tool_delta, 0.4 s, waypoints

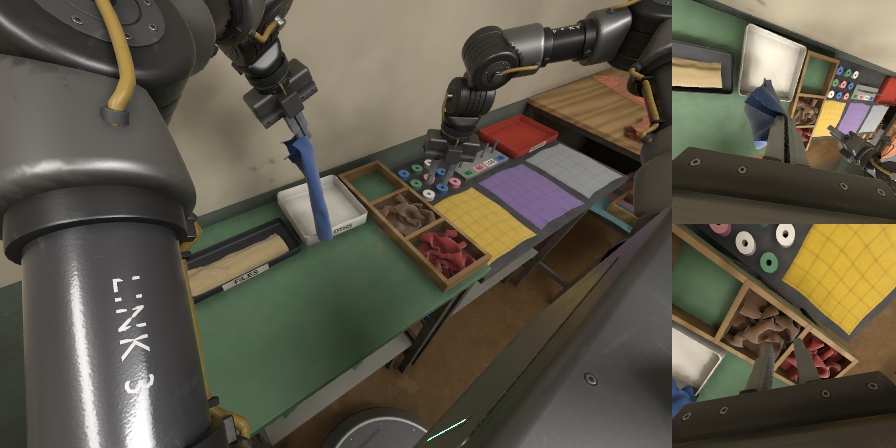R 276 468 592, 0 100 0, 99 0 -14, 26. L -50 317 526, 33 91 24, 77 -41 49, 3. Base. Camera 615, 3 74 67, 100 -5 0

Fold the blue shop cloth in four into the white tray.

R499499501 L517500502497501500503 B499500500
